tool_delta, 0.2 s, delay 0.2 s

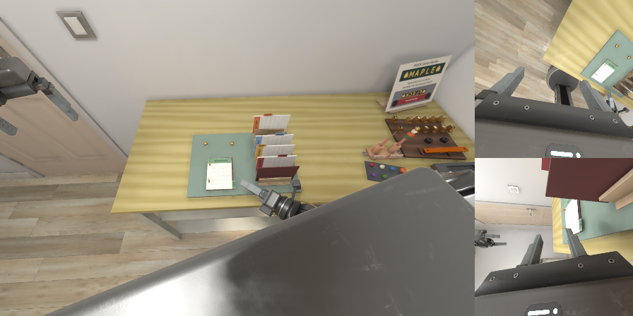R 32 559 249, -79 18 59, 33 93 16, 46. L -424 293 281, 0 100 0, 94 0 34, 110. Base. Head -20 57. Camera 1454, 0 84 54, 100 0 0

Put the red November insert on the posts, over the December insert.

R542478455505478472496 L500500500
